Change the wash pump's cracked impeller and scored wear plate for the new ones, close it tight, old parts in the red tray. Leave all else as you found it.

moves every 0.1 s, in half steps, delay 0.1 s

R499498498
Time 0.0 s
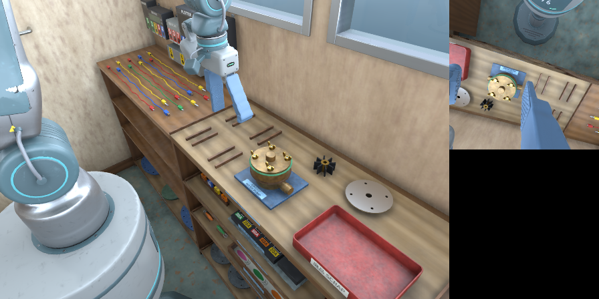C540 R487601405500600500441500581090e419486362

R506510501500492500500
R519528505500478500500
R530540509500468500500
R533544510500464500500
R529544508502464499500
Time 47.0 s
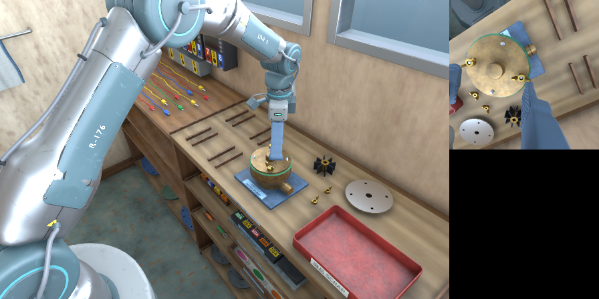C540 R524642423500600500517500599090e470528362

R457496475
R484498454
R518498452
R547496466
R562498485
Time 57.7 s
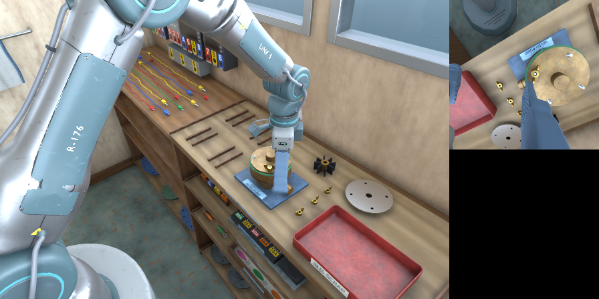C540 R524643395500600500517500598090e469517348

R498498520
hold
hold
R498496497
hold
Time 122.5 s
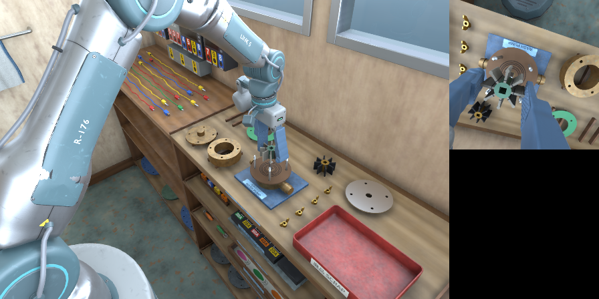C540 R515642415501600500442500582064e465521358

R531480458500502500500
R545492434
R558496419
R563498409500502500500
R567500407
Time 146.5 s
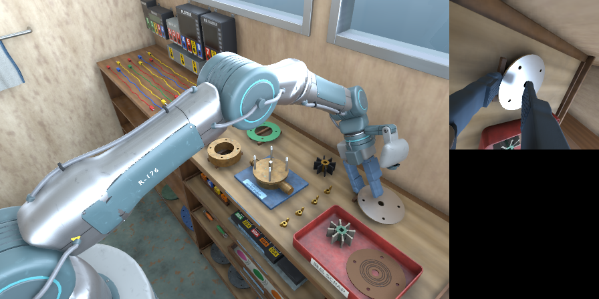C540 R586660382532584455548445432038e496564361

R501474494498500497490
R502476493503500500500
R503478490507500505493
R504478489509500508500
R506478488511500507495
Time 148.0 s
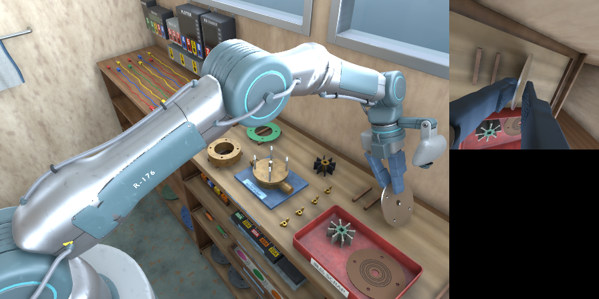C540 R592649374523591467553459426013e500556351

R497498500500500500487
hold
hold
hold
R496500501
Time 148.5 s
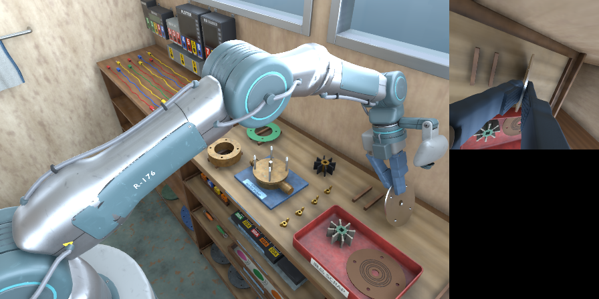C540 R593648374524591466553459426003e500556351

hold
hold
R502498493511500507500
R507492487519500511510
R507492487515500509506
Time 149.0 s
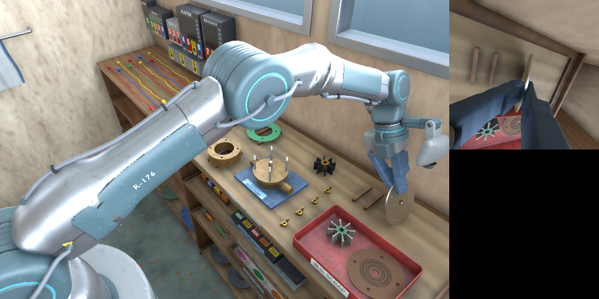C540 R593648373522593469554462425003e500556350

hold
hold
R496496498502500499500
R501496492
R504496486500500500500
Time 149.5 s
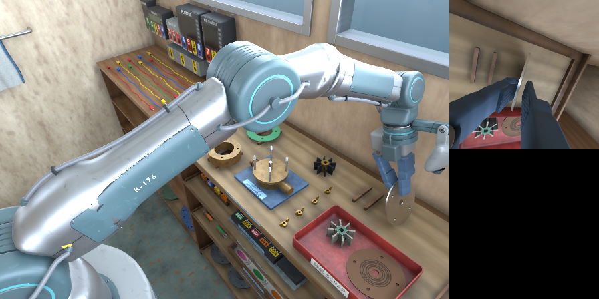C540 R594648372519595474555467423012e502555347

R504500489
R501502494
hold
R497498500
R497498500500500500488
hold
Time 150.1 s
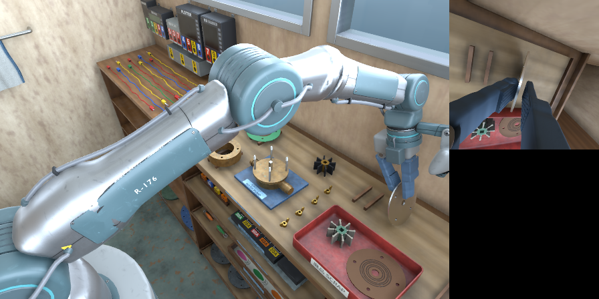C540 R595648370519595474555467423012e502556346

hold
R497496500
hold
hold
hold
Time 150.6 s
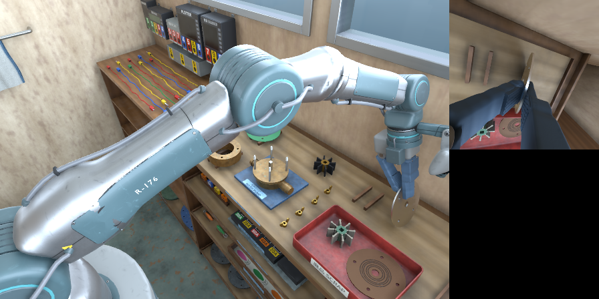C540 R595648370519595474555468423003e502556346

hold
hold
hold
R496492501
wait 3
R489482506489496489500
R483468511475492479500
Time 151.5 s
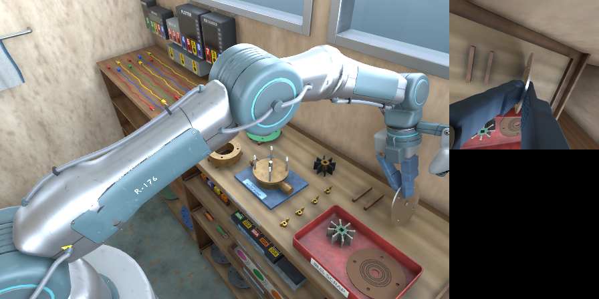C540 R595648370519594473555467423003e501554347

R475460517470488475500
R474464515471488477500
R471468512474488477500
R466470512478486479500
R453474509485478481500
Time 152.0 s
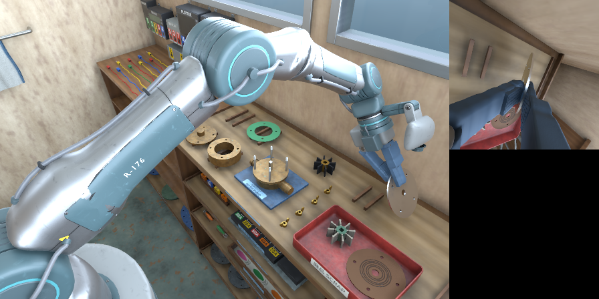C540 R590640374540580456552440439003e493547354

R441476509491470482500
R431480506491468482500
R428484506492468483500
R430486504492468483500
R428486503492466483500
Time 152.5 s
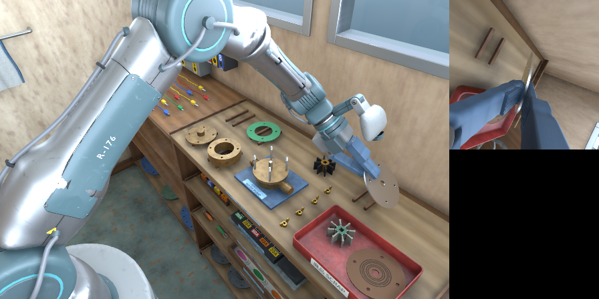C540 R575636377565566462553425460003e479530355

R427486504492466483500
R428486506492468483500
R429486507492468483500
R431488509492466483500
R430490512492466481500
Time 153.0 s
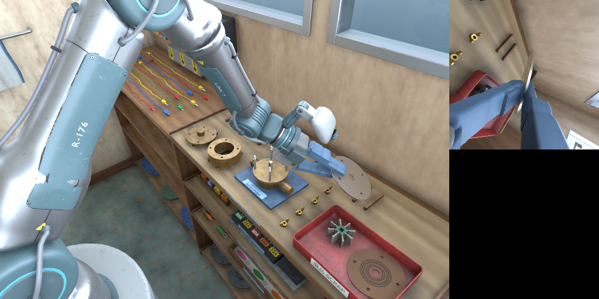C540 R556633379583552481550415483003e466519354

R433492515492466481500
R436498520494468482500
R440500521496468482500
R446502522501466482500
R452502523505466483500
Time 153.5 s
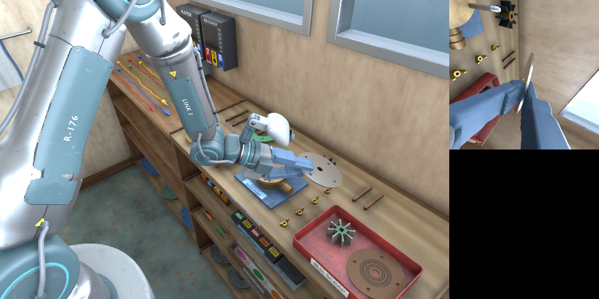C540 R538632384593537506537407502003e460518358

R454504526508466484500
R454508529506466482500
R454510532506466482500
R455510533508464484500
R456510535508464484500
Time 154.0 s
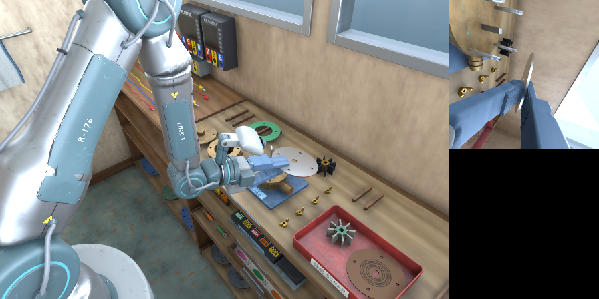C540 R525634392590522538521402506003e464526365

R456512535506466482500
R460512534506468482500
R467510526506474485500
R483504514505484491500
R495498504502494496500
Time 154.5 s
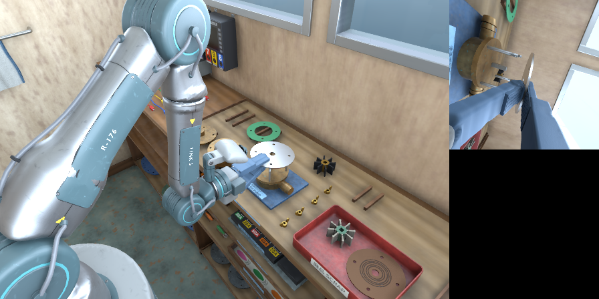C540 R514638402577507564506400504003e472540371

hold
hold
hold
hold
R502498496502500499500
R503498495
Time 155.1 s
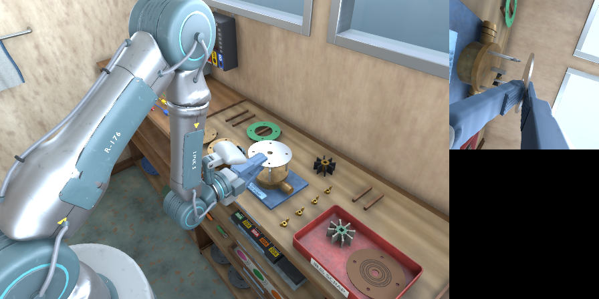C540 R513638403575506566504400504003e473542371

hold
hold
hold
R501506507
R501512517502502499500
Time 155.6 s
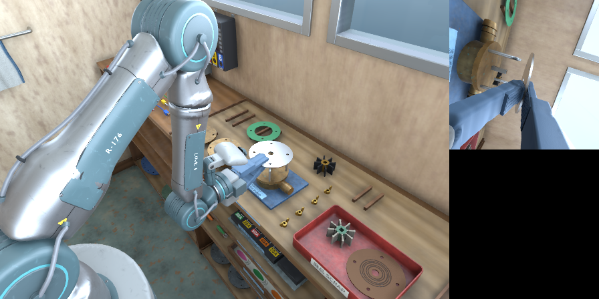C540 R514639402575505566504400504003e474542371

R500514513
R498510504
R500508497
R500506497
R500506497
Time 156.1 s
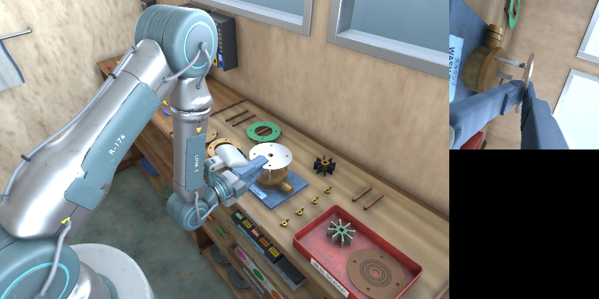C540 R514643405576505565504400503003e474547375

R499506498
R499506498
R498506497
R499504496
R500502497
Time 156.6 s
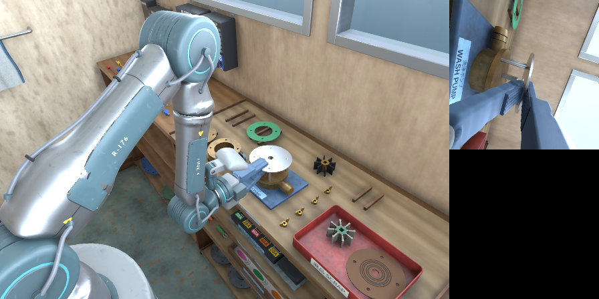C540 R514645405576505565504400503003e474549376

hold
R499498498
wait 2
R500506497500500500500
R500516497498500501500
R500520497495500504500
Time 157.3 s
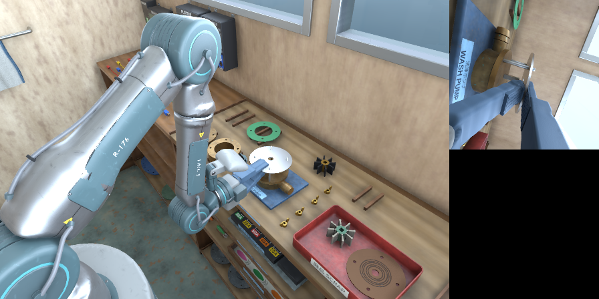C540 R514647405576505565504400504003e475550376

R500518497495500507500
R500512497495500507500
R500510497497500505510
R500504497497500502503
hold
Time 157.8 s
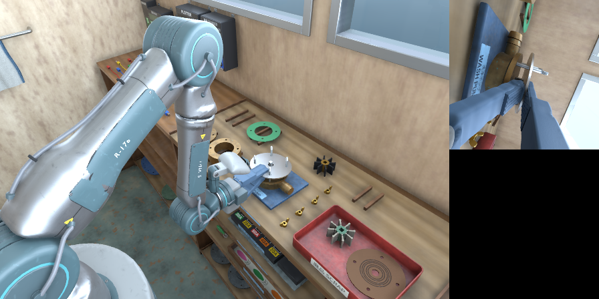C540 R514652405575512565509401508003e475551376

R498502497498500501500
R495504494
R490504487498500501500
R485506484
R486506486
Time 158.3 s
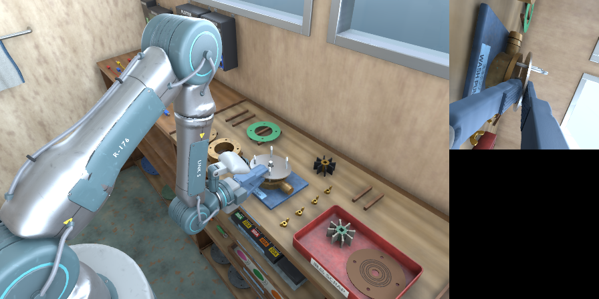C540 R513651404575513565510401508007e475551376

R487506487498500501509
R491502492
R493498495500500500514
R492498493
R491498489
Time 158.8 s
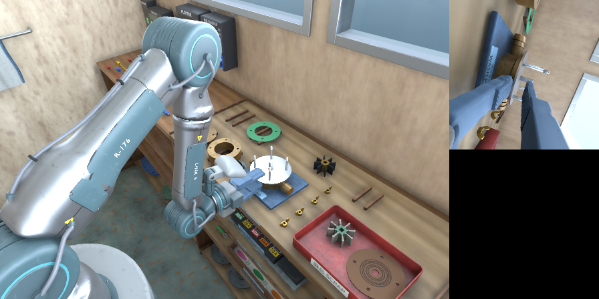C540 R511652402575514565510401509022e474552377

hold
hold
hold
R498468497503500498500
R498436497505500496500
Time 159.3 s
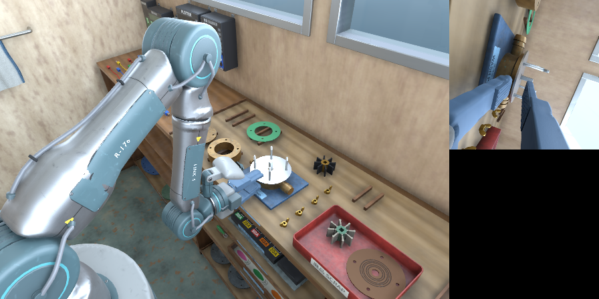C540 R510653401575514565510401509022e474552377

R496412498508500494500
R501406502507500492500
R511412514491498495500
R521440524470496501500
R533462535460494504500
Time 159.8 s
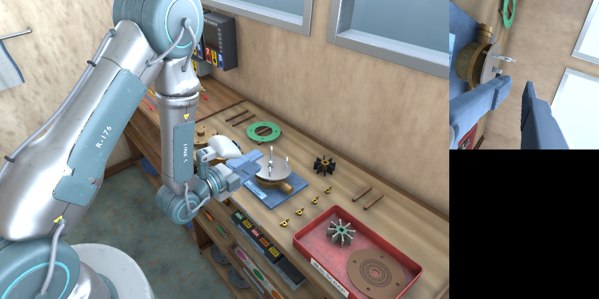C540 R511633403575510565506401509022e468533368

R539476543457490503500
R544484547454486503500
R545490544452484504500
R547498537451482506500
R550506532449482507500
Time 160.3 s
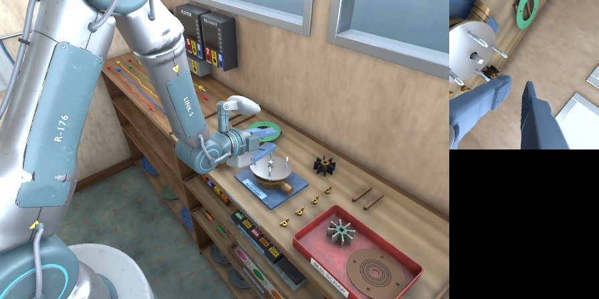C540 R522627414568538563505412548022e458512351

R554514526449478510500
R556520522450476511500
R555522518450472511500
R553522519451470513500
R552520518453468514500
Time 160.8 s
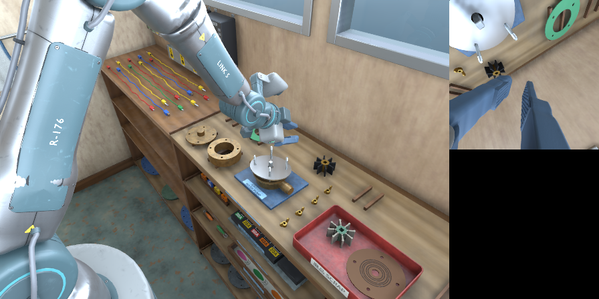C540 R539632422550572548494447585022e464514348

R548520516456468515540
R544518517461468513540
R541520513464470513540
R536524510468470515540
R530530509470468516534
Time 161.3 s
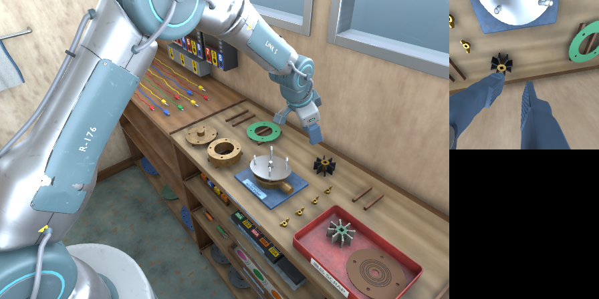C540 R551637426530591530475477594046e473524354

R522536505470468516500
R511542501471468518500
R502546496472468519500
R498546494475472520500
R495548494483482514500
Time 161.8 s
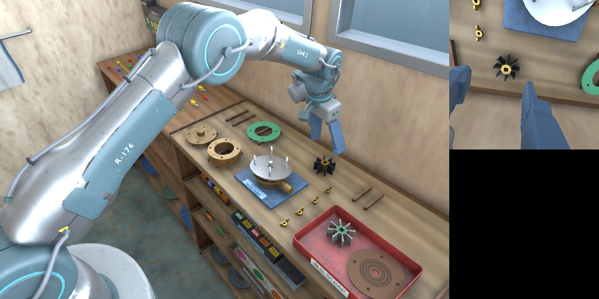C540 R556648428508599508450497586080e485546364

R495544497491492507500
R495526497
hold
hold
hold
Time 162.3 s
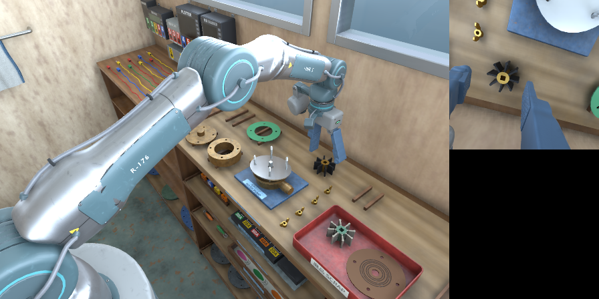C540 R556657427500600500442500582080e489559367

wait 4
R497496500500498500500
hold
hold
hold
R501514492500502500497
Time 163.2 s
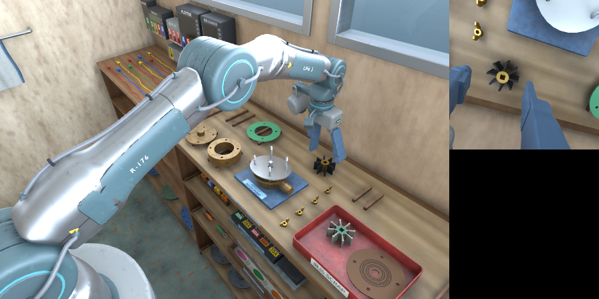C540 R556657427500600500442500581080e489559368

R506532488
R506538488
R502532493
R499526496
R499522496
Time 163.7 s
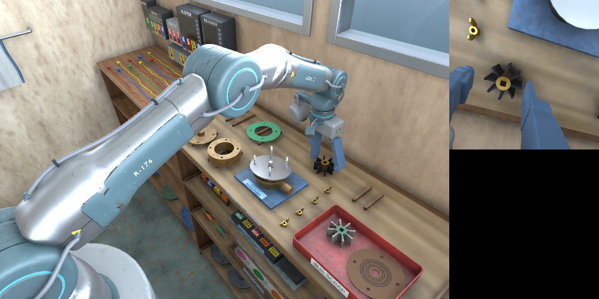C540 R557664426500600500443500582077e490563368

R502514493
R502506493
R501502494
hold
hold
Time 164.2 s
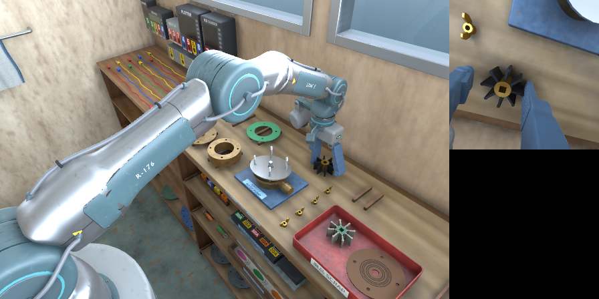C540 R558668425500600500443500582077e491565368

R499496498500500500480
hold
R498498497
hold
hold
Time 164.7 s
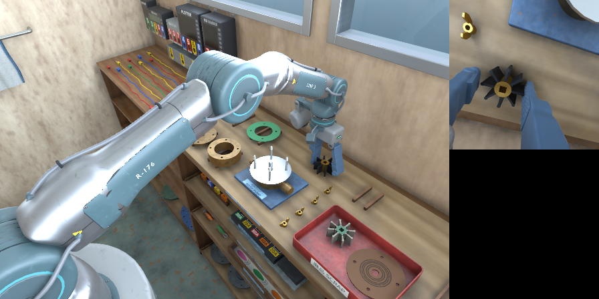C540 R558668425500600500443500582064e491565368

hold
R497486500
R497468500
R499450498
R499446496
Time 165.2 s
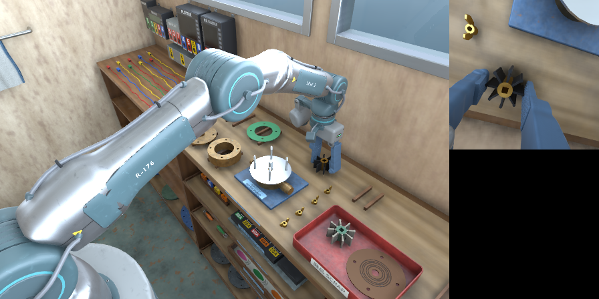C540 R558666425500600500443500582058e491564368

R499458496
R499478498
hold
hold
hold
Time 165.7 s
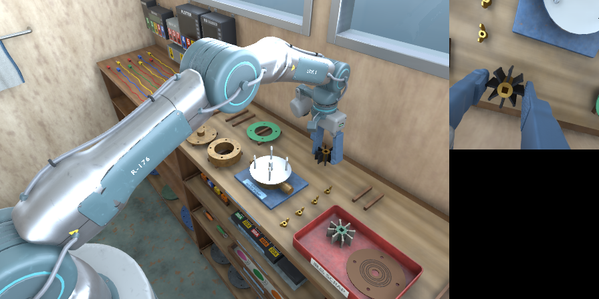C540 R558658425500600500443500582058e490559367

R498468497
R495440497
R479418493
R457420488
R430440482
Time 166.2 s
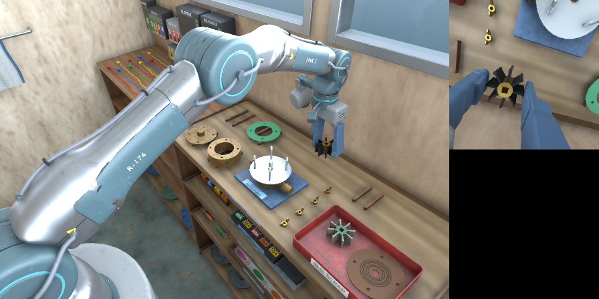C540 R556648425500600500443500582058e488552365

R407470476
R396490475
R398498474
R402500476
R407500476
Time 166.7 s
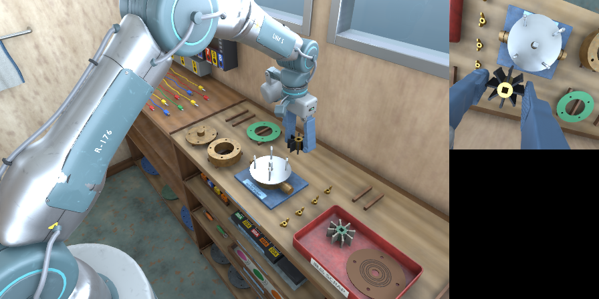C540 R530641419501600500443500582058e471526359

R423500479
R442498485
R470498491
R489498496501498502500
hold
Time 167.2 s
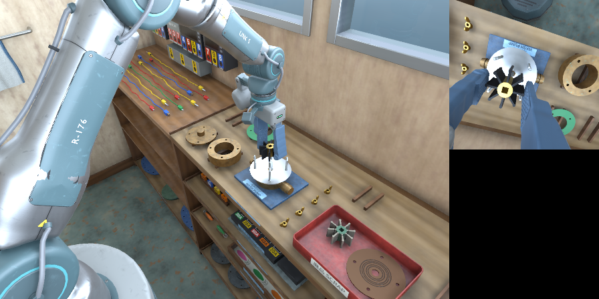C540 R515641416501600500443500582058e464520358

hold
R502504496498500501500
R505512493
R506518495
R502518496
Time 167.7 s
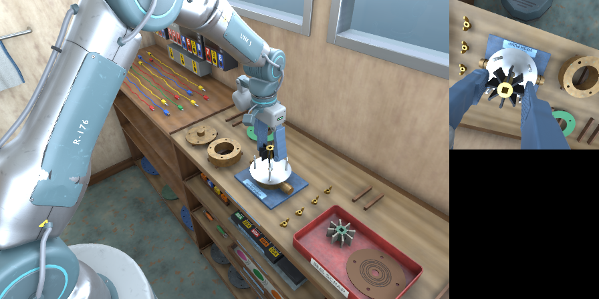C540 R515643415500600500442500581058e465521358

R498516497
R498512497
R499508498
R500506497
R500504497
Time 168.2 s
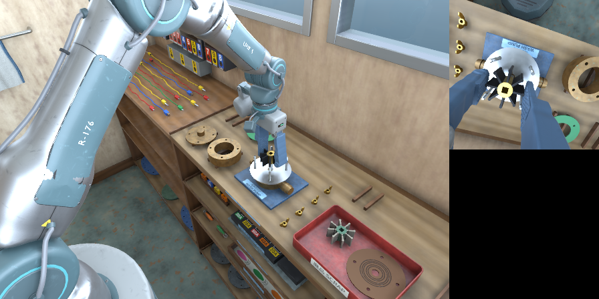C540 R515648415500600500442500581058e467523359

R500504497
hold
hold
R498502497
hold
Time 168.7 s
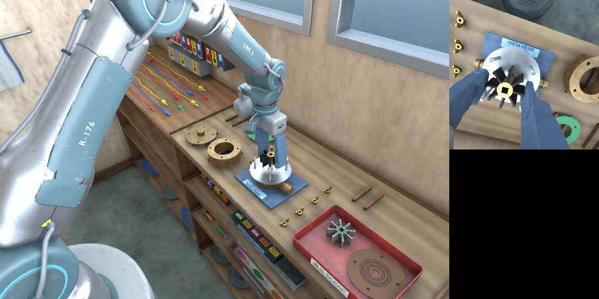C540 R516649415500600500442500581058e467524360

R499502496500500500490
R499506496
R499512496
R499518498
R499522498
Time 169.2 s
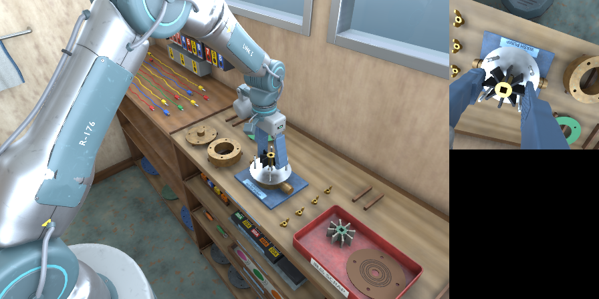C540 R515649416500600500442500581062e467524360

R498526497
R498528497
R498530497
R498530497
R498528497
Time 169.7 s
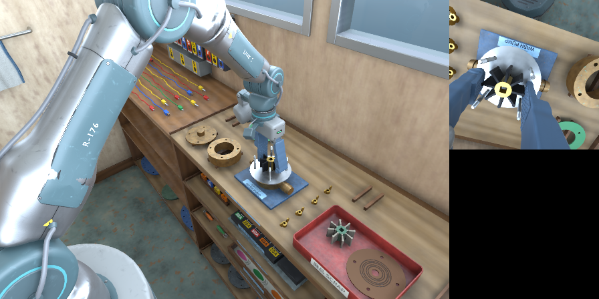C540 R515654416501600499442501581063e468527362

R498524497
R498526497
hold
hold
R498514497
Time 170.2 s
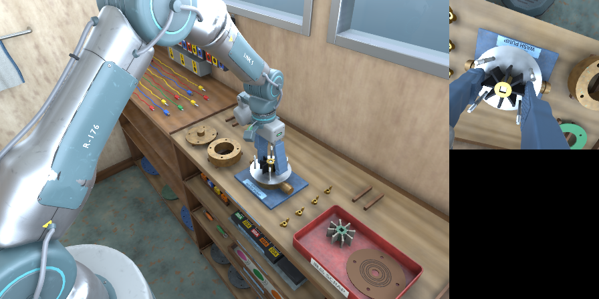C540 R515655416501600499442501581063e469528363

R498504497
R498496497
R498492497
R498490497
hold
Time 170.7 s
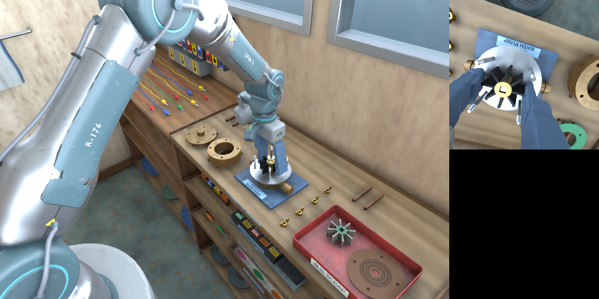C540 R515655416500600500442500581063e469527362

hold
R499492498
R499494498499500498510
R499494498499500498509
hold
hold
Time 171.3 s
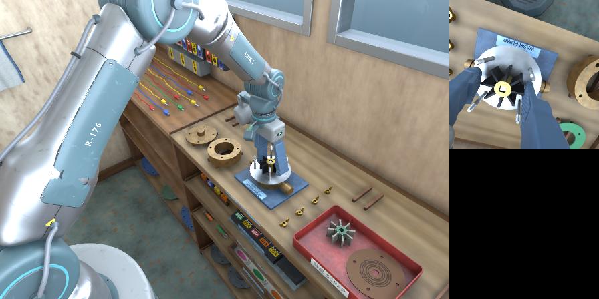C540 R515654416500600500442500581073e468527362

hold
R499500498
hold
R497498500
R497494500
